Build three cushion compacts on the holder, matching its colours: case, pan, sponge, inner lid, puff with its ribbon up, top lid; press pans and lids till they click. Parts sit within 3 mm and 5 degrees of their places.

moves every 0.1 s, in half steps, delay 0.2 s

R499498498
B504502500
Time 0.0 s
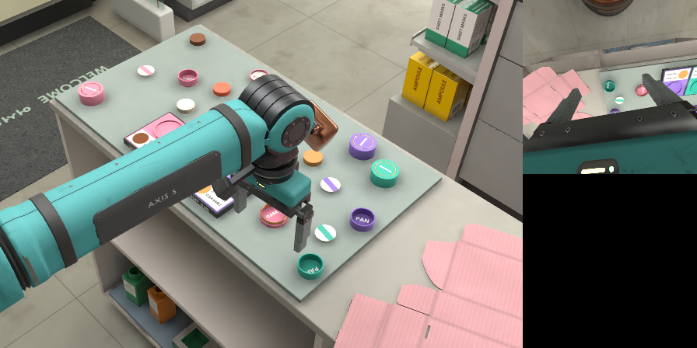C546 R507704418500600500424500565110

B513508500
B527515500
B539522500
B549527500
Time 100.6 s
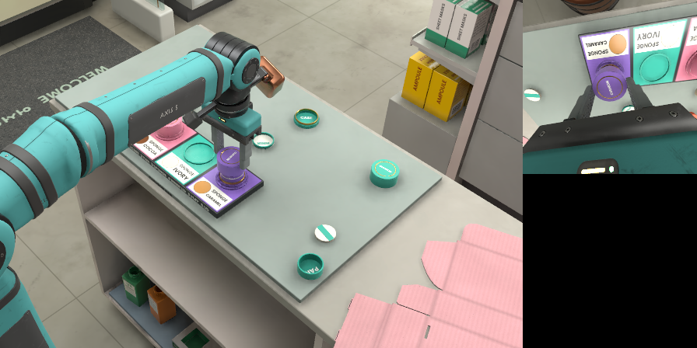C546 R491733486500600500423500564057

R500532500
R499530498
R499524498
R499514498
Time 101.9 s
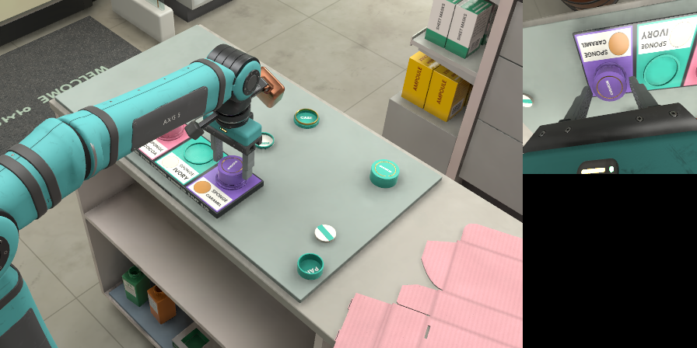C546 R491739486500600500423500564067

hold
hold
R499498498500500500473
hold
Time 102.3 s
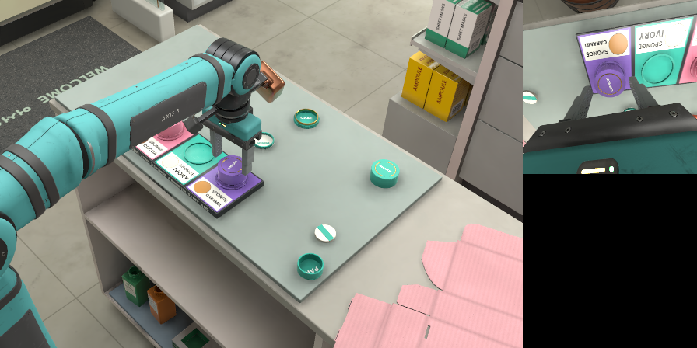C546 R491736486500600500423500564067

hold
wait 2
R500504497
R500512497
R499520498
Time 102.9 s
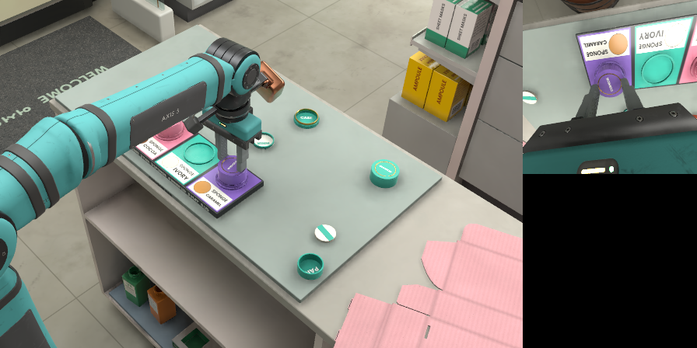C546 R491736486500600500423500564040

R499524498
R499526498
R499530498
R499532498
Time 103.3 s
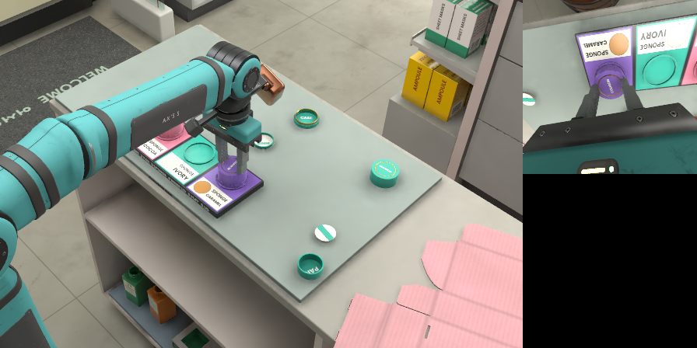C546 R491738486500600500423500564040

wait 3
R499510498
R500490500
R506478508
R517470520
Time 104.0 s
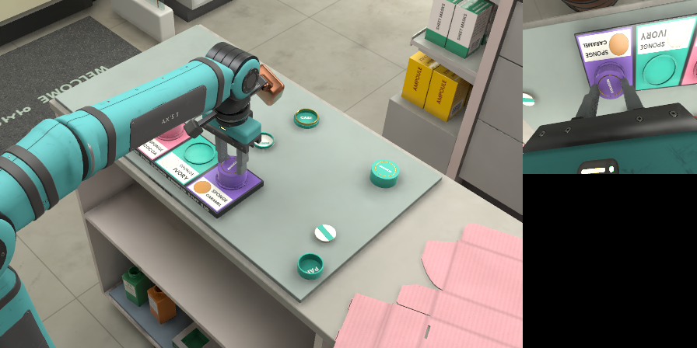C546 R491738486500600500423500564040

R536472546
R556480570502500499536
R577492595
R586496605
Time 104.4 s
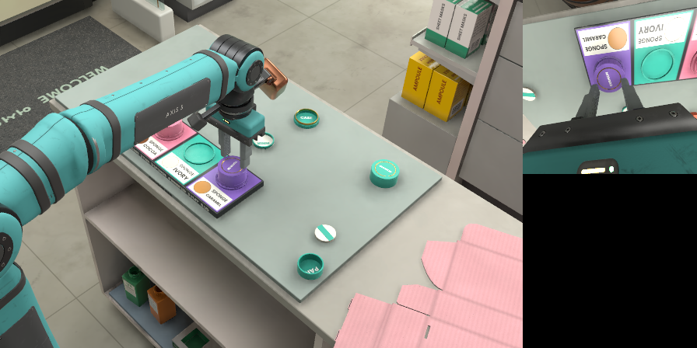C546 R493735488500600500423500564040

R590498610
R591498612
R592498613
R592502613
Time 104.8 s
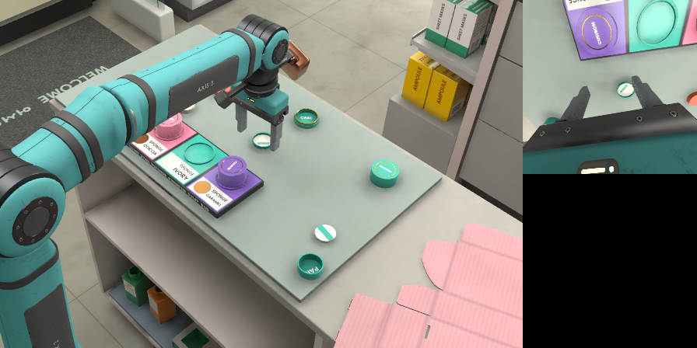C546 R505734504500600500423500564076

R591508612
R586516605
R573530590
R559542570
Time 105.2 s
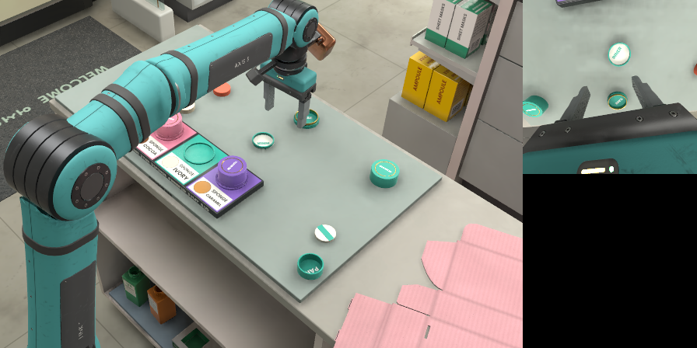C546 R520734521500600500423500564076

R537546544
R519540523
R508526509
hold
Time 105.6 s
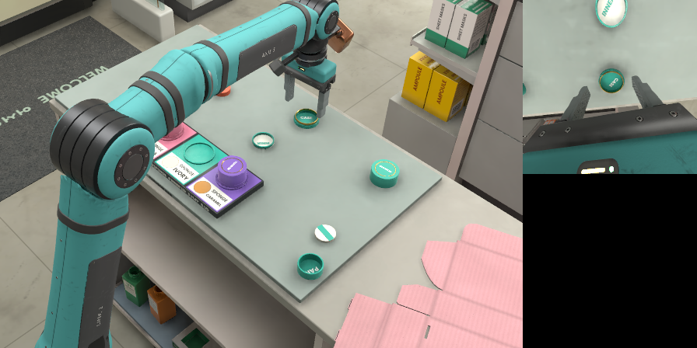C546 R529739533500600500423500564076

R500504500
hold
hold
hold
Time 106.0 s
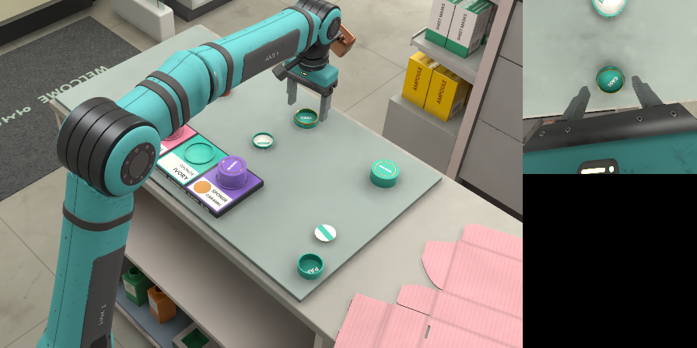C546 R531744535500600500423500564076

R500510500
R500524500
R500534500
R500532500
R499520498
